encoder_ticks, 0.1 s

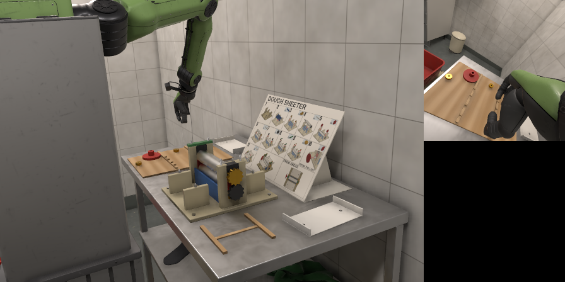R joints -55 116 91 -4 122, 490 -492 187, -1 1 -100, 99 -11 -1, 17, tips 17 24 106, 17 69 107, 7 43 74, -10 40 66. Torso joints 866. Base. Camera -866 19 533, 87 -41 -28, -44 -90 -6
1424,3367,3081,1999,3431,17,17,24,106,17,69,107,7,43,74,-10,40,66,866,0,0,2048

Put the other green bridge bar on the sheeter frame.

1449,3302,3120,1916,3431,17,17,24,106,17,70,107,7,44,73,-10,40,65,866,0,0,2048
